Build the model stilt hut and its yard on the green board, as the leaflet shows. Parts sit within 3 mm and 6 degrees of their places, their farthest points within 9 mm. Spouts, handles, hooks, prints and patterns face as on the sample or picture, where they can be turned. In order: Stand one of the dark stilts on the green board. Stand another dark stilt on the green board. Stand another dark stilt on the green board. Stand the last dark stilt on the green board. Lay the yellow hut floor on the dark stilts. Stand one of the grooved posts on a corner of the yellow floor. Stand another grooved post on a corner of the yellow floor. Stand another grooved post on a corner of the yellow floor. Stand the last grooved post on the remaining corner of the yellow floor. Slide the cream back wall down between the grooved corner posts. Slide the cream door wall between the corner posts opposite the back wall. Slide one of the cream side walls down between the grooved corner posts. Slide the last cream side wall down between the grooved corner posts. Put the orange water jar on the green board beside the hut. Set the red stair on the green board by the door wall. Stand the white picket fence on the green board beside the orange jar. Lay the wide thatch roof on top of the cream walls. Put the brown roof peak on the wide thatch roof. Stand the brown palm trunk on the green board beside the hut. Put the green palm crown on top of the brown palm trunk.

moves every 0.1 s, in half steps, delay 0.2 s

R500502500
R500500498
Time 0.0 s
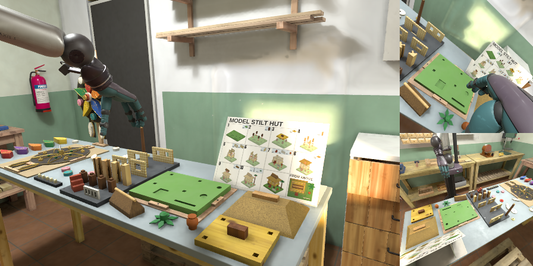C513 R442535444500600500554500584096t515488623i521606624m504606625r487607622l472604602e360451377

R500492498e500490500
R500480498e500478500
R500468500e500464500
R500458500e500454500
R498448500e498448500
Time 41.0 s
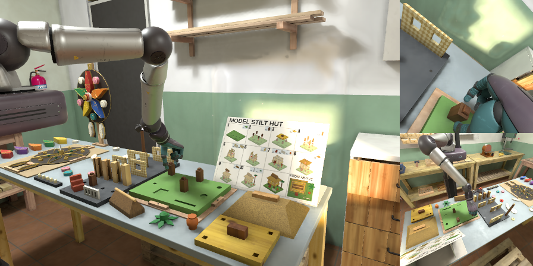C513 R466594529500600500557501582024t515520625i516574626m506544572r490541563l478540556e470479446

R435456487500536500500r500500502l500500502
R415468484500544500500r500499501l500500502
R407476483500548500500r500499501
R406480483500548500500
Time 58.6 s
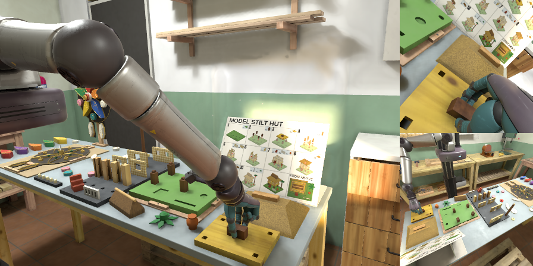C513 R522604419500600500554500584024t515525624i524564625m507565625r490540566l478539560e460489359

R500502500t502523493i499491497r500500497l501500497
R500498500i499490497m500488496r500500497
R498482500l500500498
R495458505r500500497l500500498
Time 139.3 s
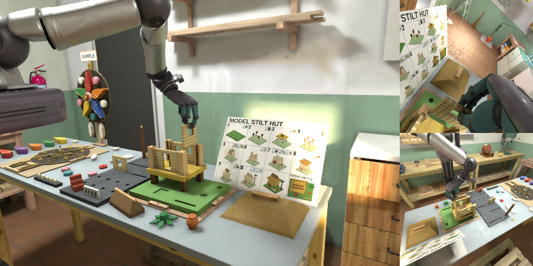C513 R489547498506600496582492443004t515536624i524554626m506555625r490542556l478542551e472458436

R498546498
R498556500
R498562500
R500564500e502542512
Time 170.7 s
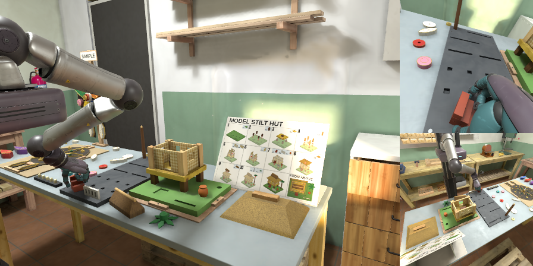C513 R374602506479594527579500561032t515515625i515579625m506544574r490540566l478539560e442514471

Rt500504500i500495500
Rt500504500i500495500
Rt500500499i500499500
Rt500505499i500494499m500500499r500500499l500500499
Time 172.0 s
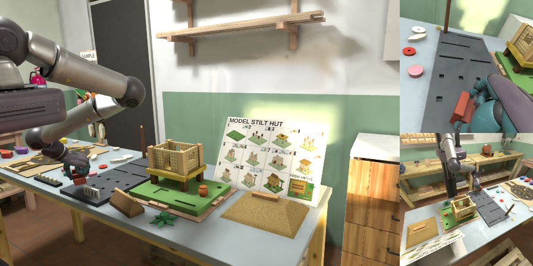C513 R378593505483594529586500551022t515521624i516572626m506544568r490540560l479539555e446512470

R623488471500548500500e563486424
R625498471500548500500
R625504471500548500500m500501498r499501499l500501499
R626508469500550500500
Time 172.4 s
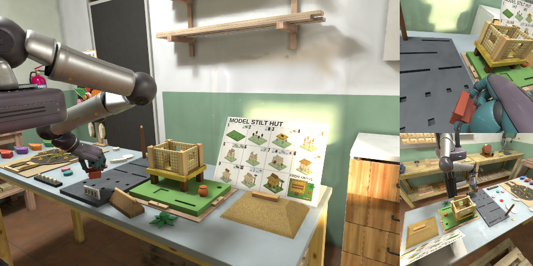C513 R401587501492594533597500523022t515521624i516572626m506544565r491541558l479540552e459509455

R625510471500550500500e542490419
R625514471500548500500r500501499l500501499e536494418
R625516471500548500500e532494420
R623518471500548500500e527494425
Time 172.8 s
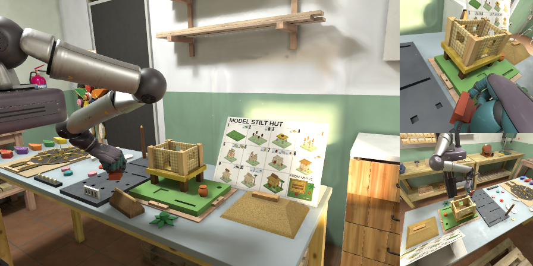C513 R422588496501594534600501494023t515521624i516572626m506545563r490541557l478541551e467507442

R623518471500548498500e520496432
R623522473500548498500e515500437
R617526474500546500500
R596532477500540500500e508496473
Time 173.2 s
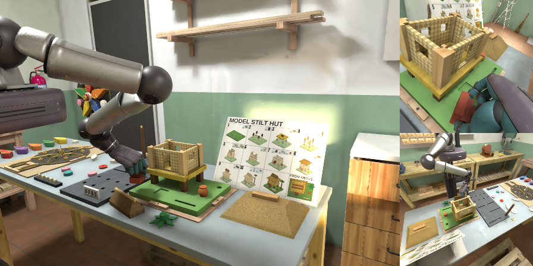C513 R444591492511594533594501467023t515521624i516572626m506545563r490542556l478542551e471506429

R569532484500530500500e504488499
R538524491500518500500e503486510
R517512496
hold
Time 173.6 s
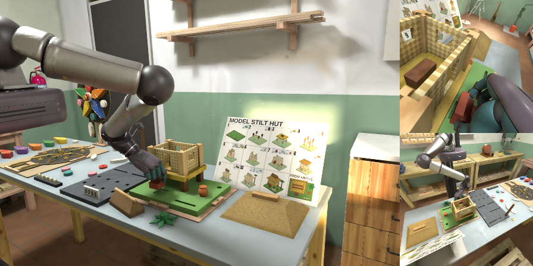C513 R459595489517594530586501448023t515521624i516572626m506545563r490542556l478542551e472505426

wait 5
R498500500
Rt502514497r500501499
hold
hold
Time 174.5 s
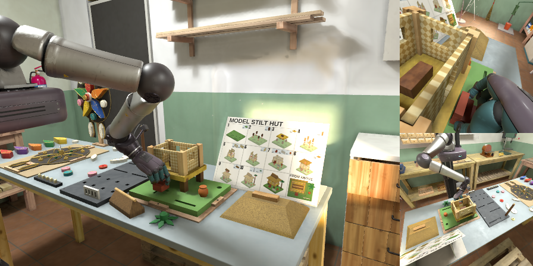C513 R461596488518594529584501445023t515521624i516572626m506545563r490542556l478542551e472504427

R498506500498502500500
R496512499494504501500
R496518499
R498520498
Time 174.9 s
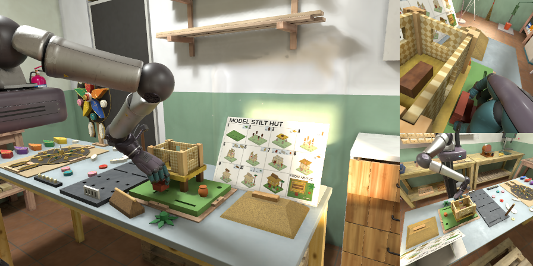C513 R461596488518594529583500445023t516521624i516572626m506545563r490543555l478542551e472505428

R500520498
R500520498e498498514
R500514500
hold
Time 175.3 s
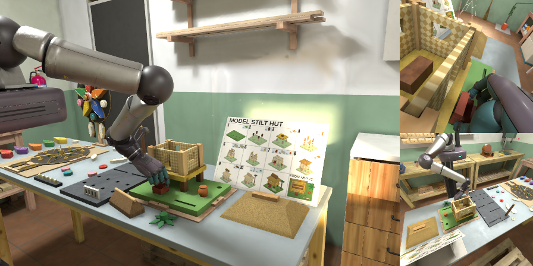C513 R460600488518595526583500444023t516521624i516572626m506545563r490543555l478542551e471506429

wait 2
Rt500507499i500492499
Rt499500500i500500501
Rt500498500i500502500
Rt500496500i500504500
Rt500492500i500508499m500499503r500499502l500499501
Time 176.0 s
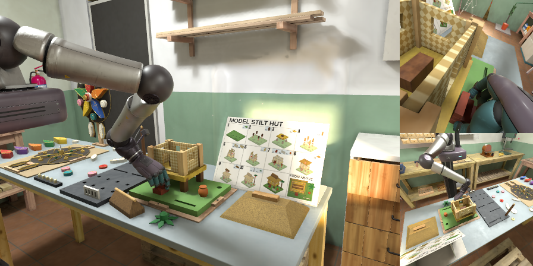C513 R460601488518595526583500444025t516520624i515574626m506545563r490543555l478542551e471505430

R498498498m500500506r500498506l501497503
R498480498t500496500m500500506r500499504l500499504
R498460498i500501500m500500506r500497504l500499503
R500442500m500499505r500499505l500499506
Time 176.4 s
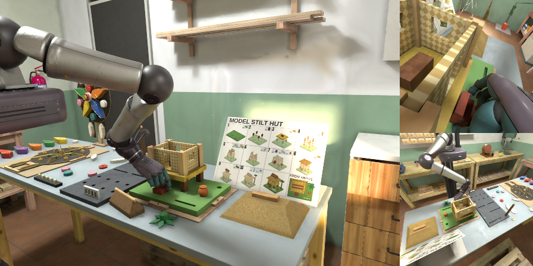C513 R460601488518595526583500444035t515512624i515581625m506544567r490541559l478540553e471505430

R498436500500496500500m500499504
R484442500496484499500r500501503
R466454499494472499500r500500502
R449470501490460499500m500500501e501472518
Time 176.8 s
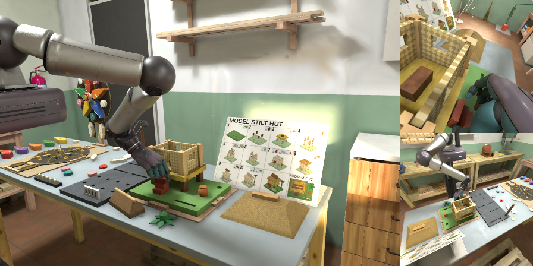C513 R460590488517595526584500446036t515512624i515582625m506543573r490540565l478539559e474498429

R439484501490456497500
R432496498488454498500
R429500500490454499500
R429504500490452499500
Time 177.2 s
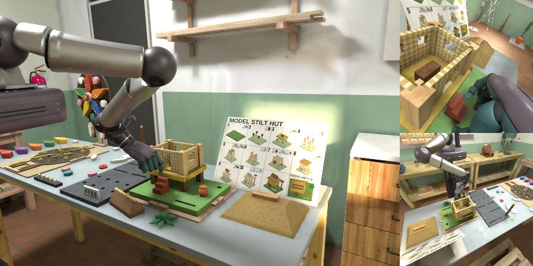C513 R450586488513596524594496468036t515512624i515582625m506543574r490540566l478539559e474494433

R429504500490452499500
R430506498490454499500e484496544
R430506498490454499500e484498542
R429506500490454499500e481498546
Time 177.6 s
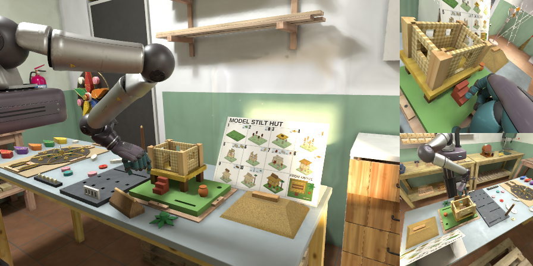C513 R438586488507597521600494495036t515512624i515582625m506543574r490540566l478539559e471491441

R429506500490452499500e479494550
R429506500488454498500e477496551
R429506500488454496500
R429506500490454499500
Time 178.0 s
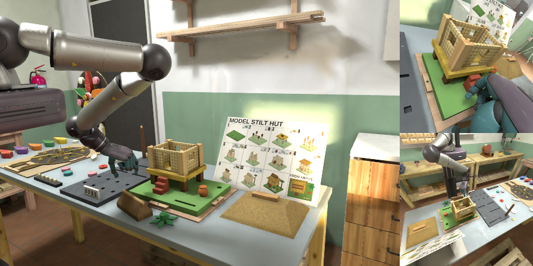C513 R428587488503598517598493519036t515512624i515582625m506543574r490540566l478539559e469491447

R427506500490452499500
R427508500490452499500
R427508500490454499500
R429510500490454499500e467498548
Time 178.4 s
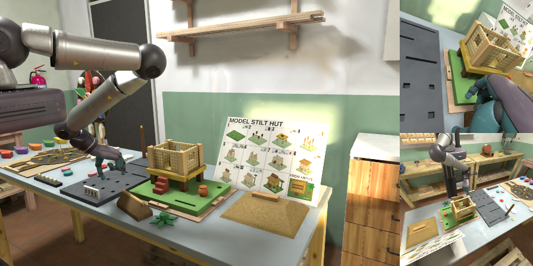C513 R414588488501599511587494548036t515512624i515582625m506543574r490540566l478539559e463490458

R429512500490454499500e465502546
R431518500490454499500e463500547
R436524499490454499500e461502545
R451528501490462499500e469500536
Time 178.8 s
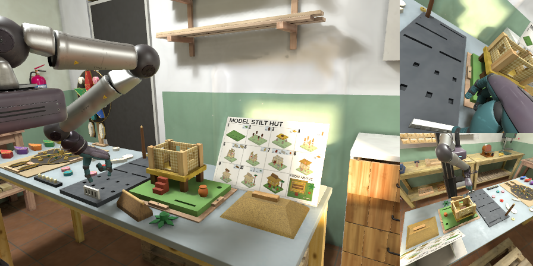C513 R404589488500600506573496568036t515512624i515582625m506543574r490540566l478539559e459490464

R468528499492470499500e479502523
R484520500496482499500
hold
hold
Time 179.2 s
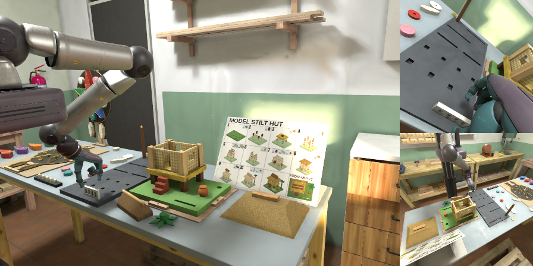C513 R396593488500600500557500582036t515512624i515581625m506543574r490540566l478539559e453490471

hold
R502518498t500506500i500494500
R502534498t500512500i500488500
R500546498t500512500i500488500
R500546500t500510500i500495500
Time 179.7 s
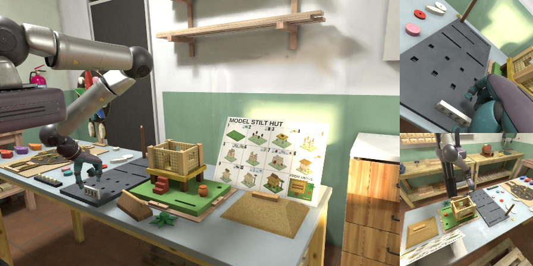C513 R395595488500600500555500583034t515513624i515580625m506543574r490540566l478539559e452491472

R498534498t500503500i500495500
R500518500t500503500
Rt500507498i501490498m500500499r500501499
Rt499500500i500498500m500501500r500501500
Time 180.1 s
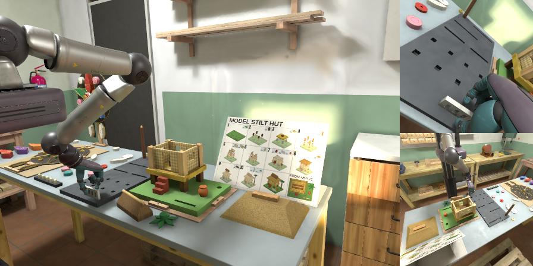C513 R396602488500600500555500583016t516525625i515570626m506543574r490540566l478539559e450496472

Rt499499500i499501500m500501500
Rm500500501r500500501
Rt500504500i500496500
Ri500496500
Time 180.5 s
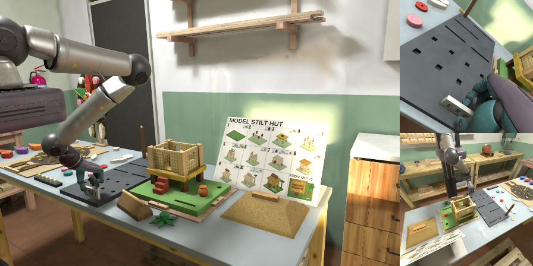C513 R395602488500600500555500583012t515527624i516565625m506544574r490541566l478539559e450496472

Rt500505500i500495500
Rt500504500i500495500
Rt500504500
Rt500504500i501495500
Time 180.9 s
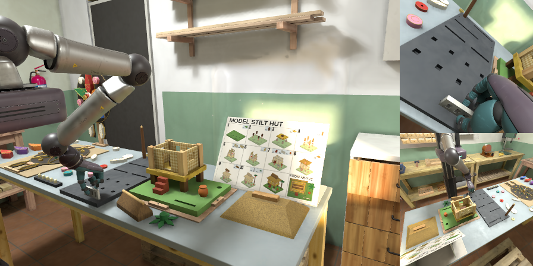C513 R396602488500600500555500583007t515531624i515562625m506544575r490540566l478539559e450496472

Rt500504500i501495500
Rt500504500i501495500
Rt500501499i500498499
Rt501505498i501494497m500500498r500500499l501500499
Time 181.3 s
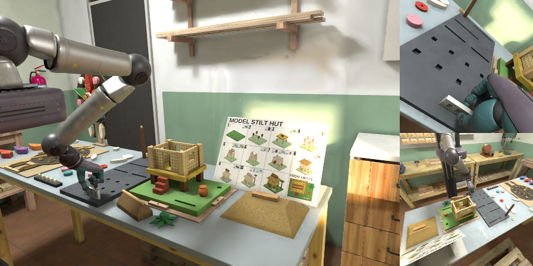C513 R396602488500600500555500583000t515535624i516556626m506544575r490540566l478539559e450496472

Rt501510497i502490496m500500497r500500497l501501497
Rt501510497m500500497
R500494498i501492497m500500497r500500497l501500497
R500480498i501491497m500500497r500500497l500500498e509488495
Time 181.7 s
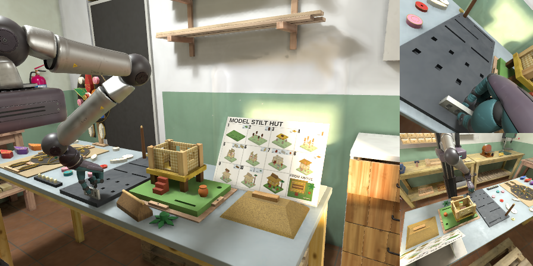C513 R396602488500600500555500583000t515536624i517555625m506544572r490540564l479539557e450496472

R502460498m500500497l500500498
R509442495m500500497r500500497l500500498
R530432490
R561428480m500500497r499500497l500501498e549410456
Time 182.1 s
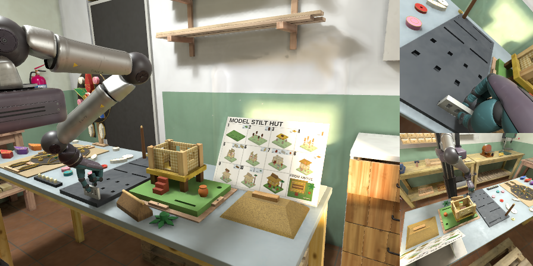C513 R396598488500600500555500583000t515537624i517555625m506544569r491540561l479540555e452492471

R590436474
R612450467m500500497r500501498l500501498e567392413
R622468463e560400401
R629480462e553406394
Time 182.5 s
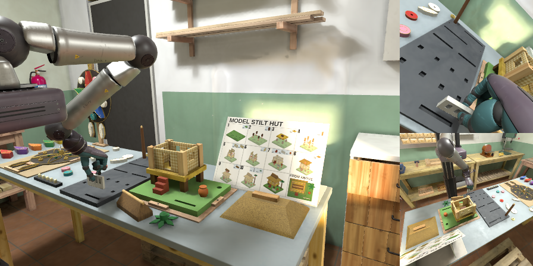C513 R406586485500600500555500583000t515537624i517555625m506544566r490540558l479540552e461476462

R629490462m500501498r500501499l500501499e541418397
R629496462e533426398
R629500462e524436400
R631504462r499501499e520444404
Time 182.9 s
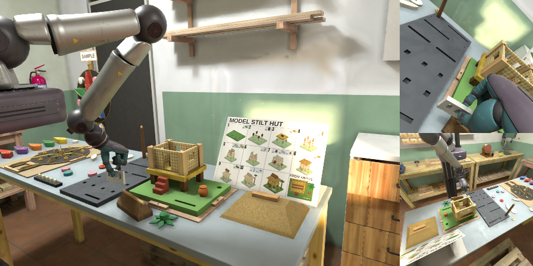C513 R425583480500600500555500583000t515537624i517555625m506544564r490541557l478541551e468464449

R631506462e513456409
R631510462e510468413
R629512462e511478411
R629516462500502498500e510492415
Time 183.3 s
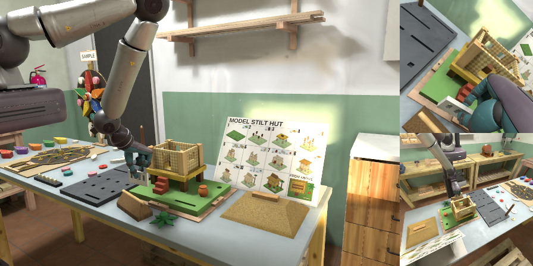C513 R449583473500600500555500583000t515537624i517555625m506545563r490542556l478542551e472453429

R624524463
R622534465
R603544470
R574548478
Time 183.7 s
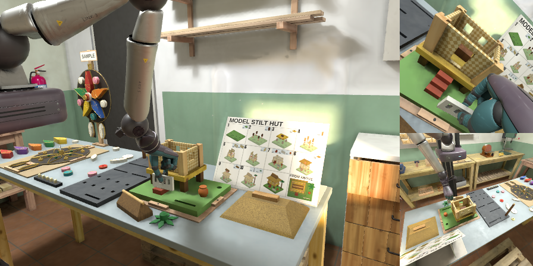C513 R471586467500600500556500583000t515537624i517555625m506545563r490542556l478542551e474453416

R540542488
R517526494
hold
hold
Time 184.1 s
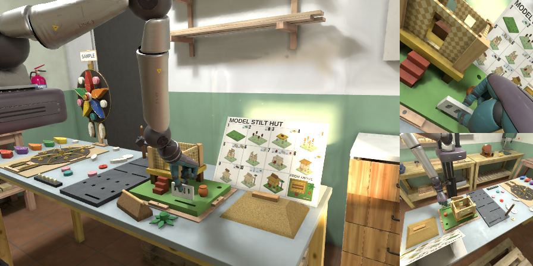C513 R483593464500600500556500583000t515537624i517555625m506545563r490542556l478542551e476459410

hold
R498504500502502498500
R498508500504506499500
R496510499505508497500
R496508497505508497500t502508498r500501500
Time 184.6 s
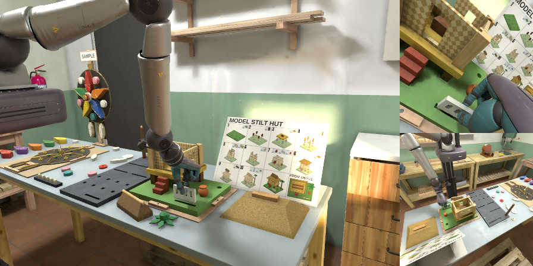C513 R484594464501600501556499583000t515537624i517555625m506545563r490542556l478542551e476461409

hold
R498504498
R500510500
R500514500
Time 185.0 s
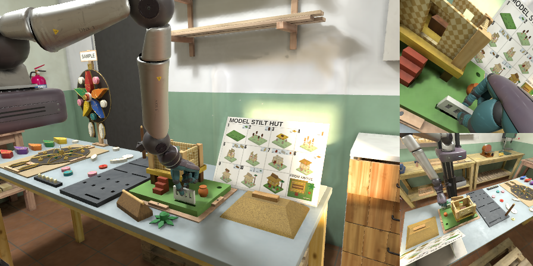C513 R484595464502600503559496580000t516536624i517555625m506545563r490543556l478542551e476462409

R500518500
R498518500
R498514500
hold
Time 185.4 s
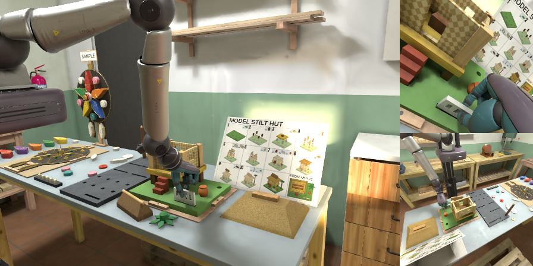C513 R484597464502600503560496580000t516536624i517555625m506545563r490543556l478542551e477464409

hold
hold
R498504500t501507498i500494498
R498502500t500502499i500498499
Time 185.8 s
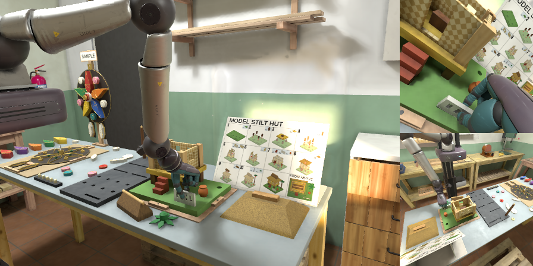C513 R484598464502600503559496580000t515536624i516556625m507545563r490543556l478542551e477465409

Rt500499500i500501500
R498500500t500497500i500503500
R498488500500498502500t500495500i500504500
R498472500497494504500
R500462500495492503500t501498500i500503500m500500502r500499501l500499501
R500462500493492503500t500500501i499503500r500500503
R498474500495494503500t500501500m500499507r500498506l501498505
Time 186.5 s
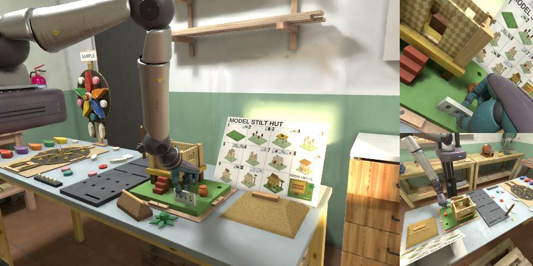C513 R483595464501600502558497581006t515531624i516560625m507545563r490543556l478542551e477463409

R498486500t499500500m500499504r500499503l501499504
Rm500499507r500497504
Rm500500505r500499505l501499503
Rm500500505
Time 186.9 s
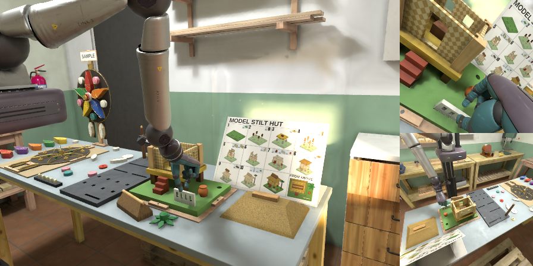C513 R483591464499600500556500583007t515531624i516562625m507543569r490541561l479540555e475457410

Rr500500502l500499503
Rt500505500i500495500r500500501l500500502
hold
Rt500505500i500495500
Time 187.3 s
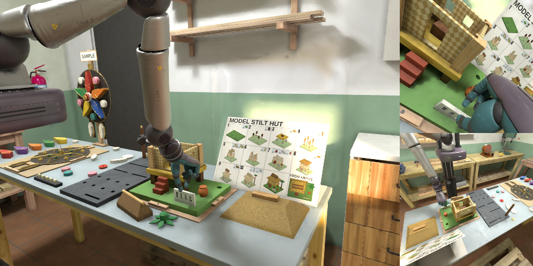C513 R483591464499600500556500583007t515531624i515562625m507543574r490540565l479539558e475457410

Rt500505500i501495500
Rt500505500i501495500
Rt500505500i501495500
Ri500496500
